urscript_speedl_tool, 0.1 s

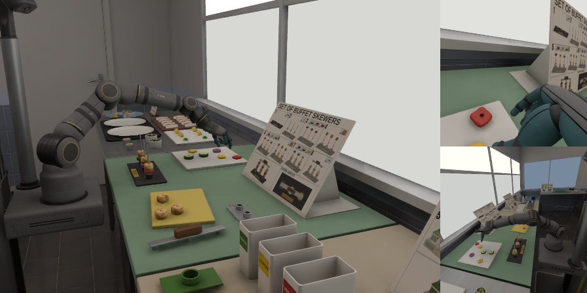R 11 398 1537, 26 91 33, 80 0 -60, 28, tips 12 11 105, 12 68 105, 5 36 62. Base. Camera 473, 0 25 97, 100 1 0

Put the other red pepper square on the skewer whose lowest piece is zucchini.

speedl(in_tool([0.001, 0.006, 0.004, 0.00, 0.00, 0.00]), a=5)
rq_move(167)
set_thumb([0.000, 0.000, 0.000])
set_index([0.000, 0.000, 0.000])
set_middle([0.000, 0.000, 0.000])
set_base([0.069, 0.052, 0.00])
